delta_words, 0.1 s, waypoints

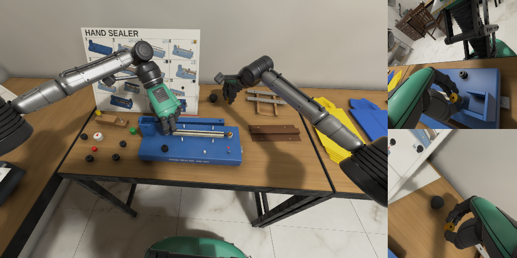R 137 452 505, 0 100 0, -20 0 98, 14, tips 14 32 124, 24 60 125, 7 62 125, -10 42 56, -22 42 51. L -97 416 334, 0 100 1, -58 -1 81, 14, tips 17 -31 124, 23 -60 125, 6 -60 125, -9 -40 59, -21 -40 53. Base. Head 4 43. Camera 494, -1 79 62, 100 1 0

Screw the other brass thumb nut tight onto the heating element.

R right 0 tipaway 1 close 13t501515495i498493497m499492497r500499501l500500500 L right 2 up 1 cw 30 close 14t500497499i500503499m500502499r500499499l500500499 B500500500 E500499
